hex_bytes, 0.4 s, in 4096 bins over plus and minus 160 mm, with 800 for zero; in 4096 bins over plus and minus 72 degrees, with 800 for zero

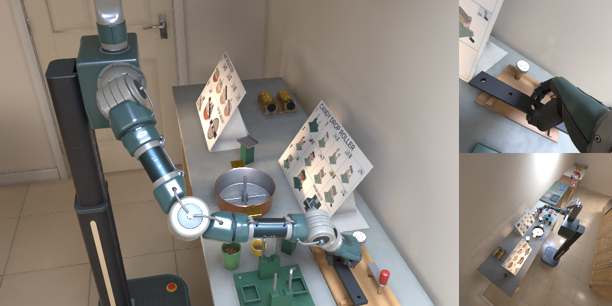R 311 969 840, -3 99 13, 98 0 20, 30, tips 15 23 124, 23 68 125, 7 69 125, -10 42 56, -22 41 52. Base. Camera 1048, 0 58 82, 100 0 0

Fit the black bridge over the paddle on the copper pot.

97F76667A800800800D6E8008008008008008008008008008008008007FA80A7F0800800800
